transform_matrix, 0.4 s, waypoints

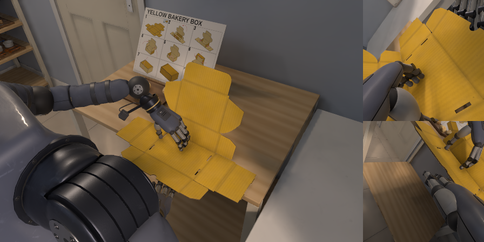R 277 -72 732, 11 7 -99, 84 53 13, 29, tips 56 104 74, 27 144 97, 4 153 102, -18 143 99, -40 122 87. L 509 34 797, 13 -1 -99, 4 100 0, 81, tips 14 0 125, 21 -97 124, 4 -95 125, -12 -95 121, -27 -96 107. Base. Camera -24 -417 1500, 60 45 -66, 56 -82 -5
right matrix: -0.531 0.840 0.112 0.277 0.847 0.526 0.071 -0.072 0.001 0.132 -0.991 0.732; gripper: 0.029; thumb: 0.056 0.104 0.074; index: 0.027 0.144 0.097; middle: 0.004 0.153 0.102; ring: -0.018 0.143 0.099; little: -0.040 0.122 0.087
left matrix: -0.990 0.043 0.133 0.509 0.043 0.999 -0.007 0.034 -0.133 -0.001 -0.991 0.797; gripper: 0.081; thumb: 0.014 0.000 0.125; index: 0.021 -0.097 0.124; middle: 0.004 -0.095 0.125; ring: -0.012 -0.095 0.121; little: -0.027 -0.096 0.107
base: 0.000 0.000 0.000

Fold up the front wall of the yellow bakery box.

right matrix: -0.534 0.845 -0.009 0.297 0.845 0.534 -0.004 -0.064 0.001 -0.009 -1.000 0.800; little: -0.040 0.123 0.085
left matrix: -0.991 0.043 0.125 0.509 0.044 0.999 0.003 0.039 -0.125 0.008 -0.992 0.782; gripper: 0.079; thumb: 0.015 0.001 0.125; index: 0.021 -0.092 0.126; middle: 0.003 -0.094 0.125; ring: -0.013 -0.094 0.121
base: 0.000 0.000 0.001
